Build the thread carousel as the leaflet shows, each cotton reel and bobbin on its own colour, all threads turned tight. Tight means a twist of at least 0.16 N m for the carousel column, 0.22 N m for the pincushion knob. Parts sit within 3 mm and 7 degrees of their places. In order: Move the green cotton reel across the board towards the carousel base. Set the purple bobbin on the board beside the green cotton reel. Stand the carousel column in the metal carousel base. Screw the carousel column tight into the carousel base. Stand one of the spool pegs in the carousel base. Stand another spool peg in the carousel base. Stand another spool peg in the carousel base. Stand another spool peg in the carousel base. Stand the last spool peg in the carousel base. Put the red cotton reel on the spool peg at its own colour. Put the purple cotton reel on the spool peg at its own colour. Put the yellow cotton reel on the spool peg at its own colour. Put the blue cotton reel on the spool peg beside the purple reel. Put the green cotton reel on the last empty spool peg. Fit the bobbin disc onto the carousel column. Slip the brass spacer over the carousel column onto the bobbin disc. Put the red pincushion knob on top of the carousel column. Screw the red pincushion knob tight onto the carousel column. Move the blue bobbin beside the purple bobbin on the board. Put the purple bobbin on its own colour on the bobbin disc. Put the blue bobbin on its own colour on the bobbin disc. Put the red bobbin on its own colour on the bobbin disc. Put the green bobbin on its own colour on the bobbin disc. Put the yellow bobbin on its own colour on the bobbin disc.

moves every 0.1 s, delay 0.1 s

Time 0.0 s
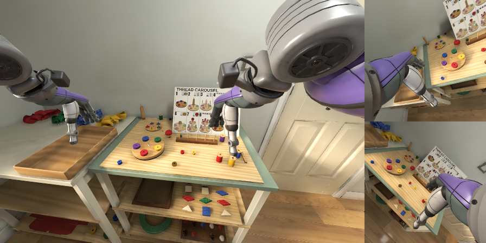C529 R525545314500600500486500599096t515488623i521606624m504606625r487607622e601520283 L426549330500600500514500401096t515512623i521394624m504394625r488393622e387539256 E492529

hold
B503501498
B511505493
B523510487
B535515480
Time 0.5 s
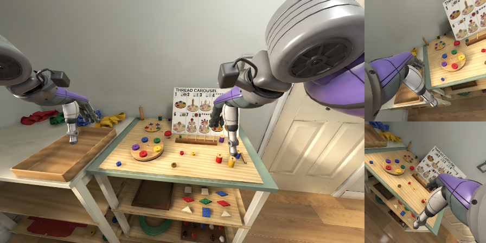C528 R525545315500600500486499599096t515488623i521606624m504606625r487607622e600520284 L426549330500600500514500401096t515512623i521394624m504394625r488393622e387540257 E492529

B544518475
B553521470
B557523467
B560524465
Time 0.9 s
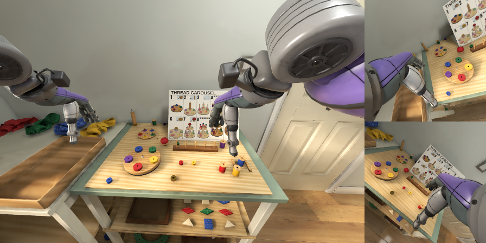C528 R525545314500600500486500599096t515488623i521606624m504606625r487607622e602520281 L426549330500600500514500401096t515512623i521394624m504394625r488393622e388539252 E492529

B562525464
B560524466
B556522467
B549519471
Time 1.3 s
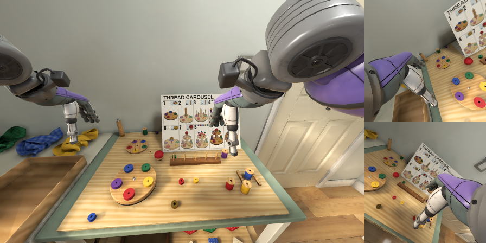C529 R525545314500600500486500599096t515488623i521606624m504606625r487607622e601520282 L426550330500600500514500401096t515512623i521394624m504394625r488393622e388539256 E492529

B540516476
B532513482
B521509488
hold
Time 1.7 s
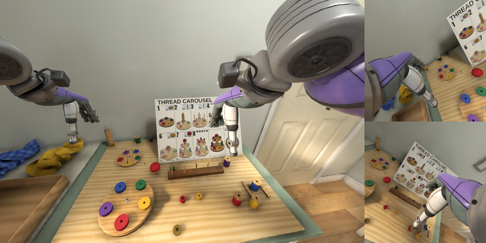C529 R525545314500600500486500599096t515488623i521606624m504606625r487607622e601519282 L426550329500600500514500401096t515512623i521394624m504394625r488393622e388539256 E492529

hold
hold
hold
hold
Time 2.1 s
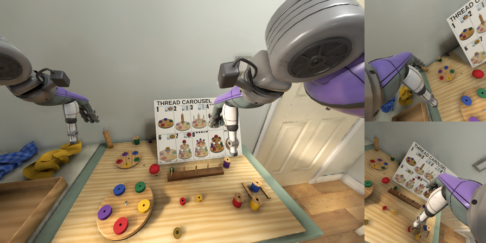C528 R525545315500600500486500599096t515488623i521606624m504606625r487607622e601520283 L426549330500600500514500401096t515512623i521394624m504394625r488393622e387539257 E492529

hold
hold
hold
hold
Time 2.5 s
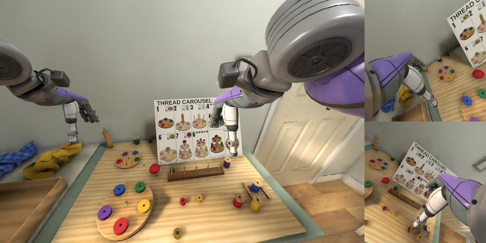C529 R525545314500600500486500599096t515488623i521606624m504606625r487607622e601520283 L426549330500600500514500401096t515512623i521394624m504394625r488393622e387539256 E492529

hold
Li499500500m500505500r500501500
Li497500500m500529496r500518501
Li496500500m501553477r500547490
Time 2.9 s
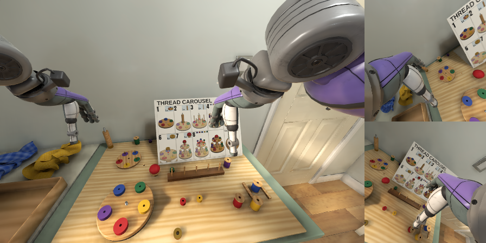C529 R525545314500600500486500599096t515488623i521606624m504606625r487607622e601520283 L426549330500600500514500401096t515512623i520394624m504405625r488399622e387539256 E492529

Li496500500m502551460r502561461
Li497500500m502529457r503542450
Lm501509473r502516459
Lm500501490
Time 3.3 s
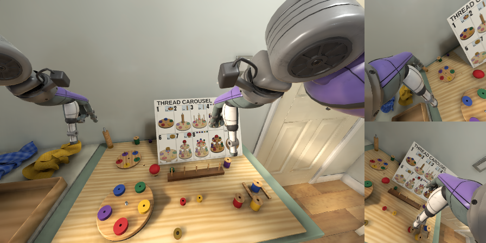C529 R525545314500600500486500599096t515488623i521606624m504606625r487607622e601520283 L426549330500600500514500401072t515512623i515395624m506456577r490460573e387539256 E492529

Lm500500497
Lt500498501i500502501r500500498
L504501501500499499500t500493501i500507501
L510503503500497498500t500488501i500512501
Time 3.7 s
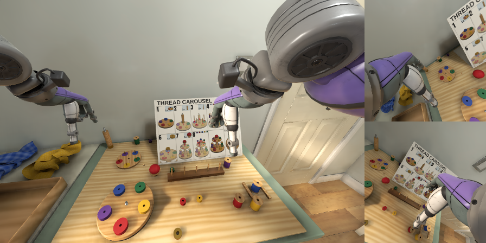C529 R525545314500600500486500599096t515488623i521606624m504606625r487607622e601520283 L426549330500600500515500401070t515511623i515397625m506456575r490460566e387539256 E492529

L519506506501494496500t500487501i500513500
L527510509501491494500i500511500
L536514514502490493500i500512500
L543518519502490493500t500496498i500512500
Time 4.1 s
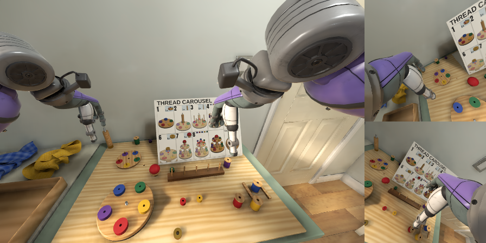C529 R525545314500600500486500599096t515488623i521606624m504606625r487607622e601520283 L438553334508600502526500403046t515497625i515416626m506456575r490460566e393542263 E492529

L546522525502490493500t500491499i500504500
L543525530503490493500t500489500i500504500
L536529535503490493500t500494500i500501500e529513523
L528531540504489493500t500492500i500512499m500500499r500500499e529513520
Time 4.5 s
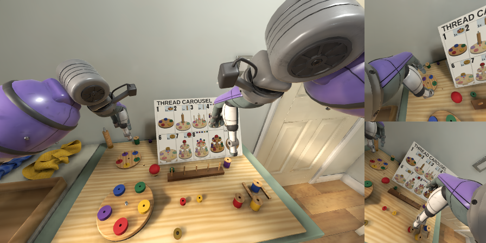C529 R525545314500600500486500599096t515488623i521606624m504606625r487607622e601520283 L456564346518598507540499408032t515487624i515423626m506456575r490460566e405548274 E492529

L515532545504489494500t500501500i500502500m500501500r500499500e526513516
L503533547504490494500t500497500
L488532547505490494500r500500501
L477530545505490494500
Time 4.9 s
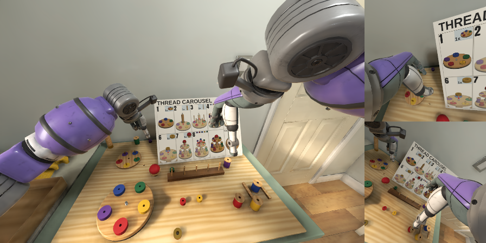C529 R525545314500600500486500599096t515488623i521606624m504606625r487607622e601519283 L459577365525596515553499415027t515483624i516425626m506457574r490459566e415553280 E492529

L466528543506489494500
L461526539506489494500
L458523534506489494500
L458522529506489495500
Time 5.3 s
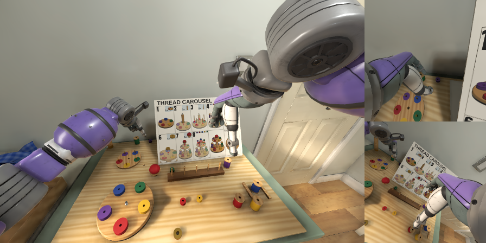C529 R525545314500600500486500599096t515488623i521606624m504606625r487607622e601520283 L445588382530592525565499424026t515482624i515425626m506457575r490460566e420557281 E492529

L465521520506489495500
L476519512506490495500e500506498
L486516506505492497500
L494510502504495498500
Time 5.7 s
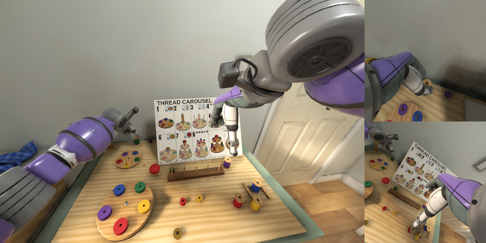C529 R525545314500600500486500599096t515488623i521606624m504606625r487607622e601520283 L435595389532588535574499433026t515482624i515425626m506457575r490460566e421559281 E492529

L498506500502497499500
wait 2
L500500500
hold
L500505500
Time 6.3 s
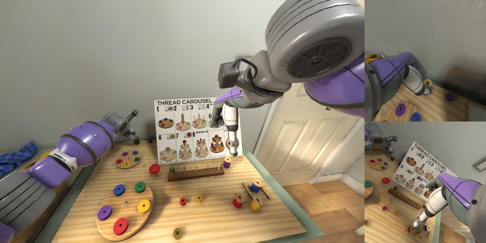C529 R525545314500600500486500599096t515488623i521606624m504606625r487607622e601520283 L434597389532587538577500436026t515482624i515425626m506457575r490460566e421560281 E492529

L501510500
L501515500
L501516501501500500500
L501513500
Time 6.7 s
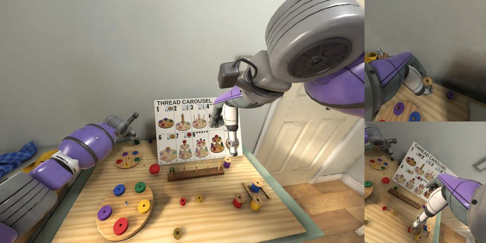C529 R525545314500600500486500599096t515488623i521606624m504606625r487607622e601520283 L434602389532587538577500436026t515482624i515425626m506457575r490460566e422563280 E492529

L501508500
L500503500
hold
hold
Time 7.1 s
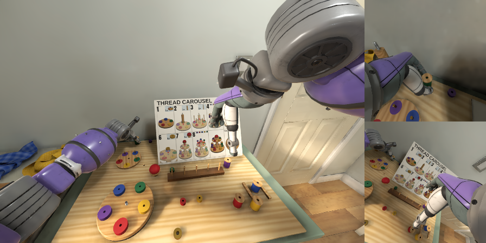C529 R525545314500600500486500599096t515488623i521606624m504606625r487607622e601520283 L434605389532586539577500436026t515482624i515425626m506457575r490460566e422564280 E492529

Lt500498500i500502500
Lt500495500i500505500
hold
Lt499495500i499505500m500499500
Lt499496500i499505500
Lt500496500i500506500
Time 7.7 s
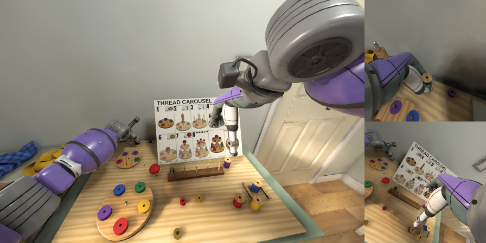C529 R525545314500600500486500599096t515488623i521606624m504606625r487607622e601520283 L434605389532586539577500436018t515477624i515431626m506457574r490460566e422564280 E492529

Lt500496500i500506500
Lt500499499i500503499
Lt501495499i501506498m500500499r500500498
Lt501491498i502509497m500500497r500500497
